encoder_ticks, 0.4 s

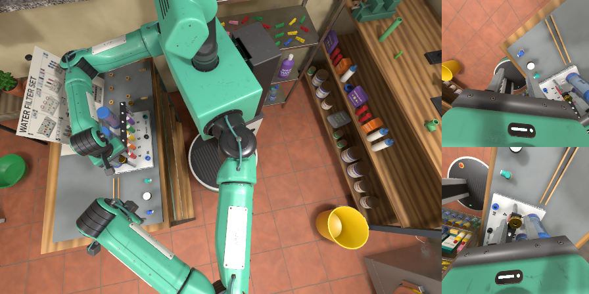R joints 80 14 -80 107 -97 100 167, 476 38 1065, 0 0 -100, 97 25 0, 37. L joints 93 63 -82 124 -83 98 89, 464 283 1128, -1 0 -100, 46 -89 0, 50. Torso joints 714. Base. Camera 190 402 1836, -12 -29 -95, -90 43 -1
2963,2210,1140,3262,945,3186,3943,37,3101,2761,1116,3461,1104,3163,3066,50,714,0,0,2048

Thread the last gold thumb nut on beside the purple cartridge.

2973,2210,1147,3263,958,3193,3932,37,3100,2761,1116,3461,1104,3162,3066,50,714,0,0,2048
